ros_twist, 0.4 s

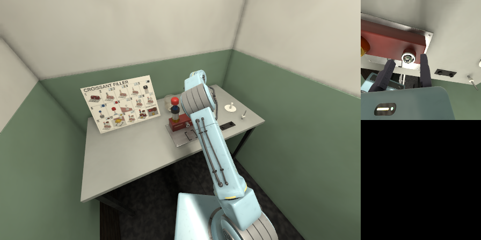R 679 155 132, 4 4 -100, 84 -54 1, 57. Base. Head 5 45. Camera 21 191 647, 70 6 -71, 8 -100 0

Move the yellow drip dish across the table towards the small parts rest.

twist: {linear: {x: 0.219, y: 0.001, z: -0.083}, angular: {x: 0.50, y: -0.42, z: -0.48}}
gripper: {position: 0.072}
cmd_vel: {linear: {x: 0.000, y: 0.000}, angular: {z: 0.000}}
head: {pan: 0.00, tilt: 0.00}
